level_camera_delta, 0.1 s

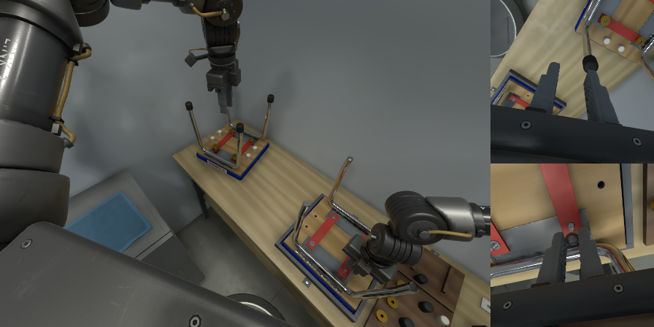R 322 643 142, 0 100 0, 66 0 -75, 15. L -58 344 524, 1 100 0, 34 0 94, 29. Base. Camera 753, 0 76 65, 100 0 0

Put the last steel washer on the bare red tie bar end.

R494505499500496500497 L501499499 B500500500
